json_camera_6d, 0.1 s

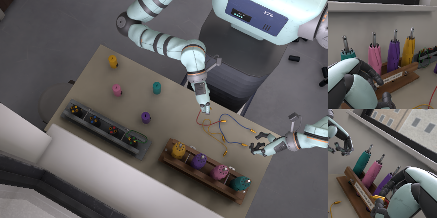R 150 1 1155, 26 56 79, -2 82 -57, 0, tips 15 30 90, 16 46 92, 5 38 53. L 305 108 1155, -57 -23 79, 62 -75 23, 8, tips 15 -25 90, 15 -54 91, 5 -36 62. Base. Camera 1312, 2 -28 -96
{"right": {"position": [0.150, 0.001, 1.155], "rotation": [0.964, -0.134, -0.229, -0.022, 0.819, -0.573], "gripper": 0.000, "thumb": [0.015, 0.030, 0.090], "index": [0.016, 0.046, 0.092], "middle": [0.005, 0.038, 0.053]}, "left": {"position": [0.305, 0.108, 1.155], "rotation": [-0.539, -0.625, -0.565, 0.623, -0.747, 0.232], "gripper": 0.008, "thumb": [0.015, -0.025, 0.090], "index": [0.015, -0.054, 0.091], "middle": [0.005, -0.036, 0.062]}, "base": [0.000, 0.000, 0.000]}

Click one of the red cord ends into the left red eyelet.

{"right": {"position": [0.108, -0.010, 1.139], "rotation": [0.984, -0.153, -0.087, 0.071, 0.798, -0.599], "gripper": 0.000, "thumb": [0.016, 0.036, 0.087], "index": [0.017, 0.040, 0.089], "middle": [0.005, 0.038, 0.053]}, "left": {"position": [0.305, 0.108, 1.155], "rotation": [-0.539, -0.625, -0.564, 0.623, -0.747, 0.232], "gripper": 0.009, "thumb": [0.015, -0.025, 0.090], "index": [0.014, -0.054, 0.091], "middle": [0.005, -0.037, 0.062]}, "base": [0.000, 0.000, 0.000]}
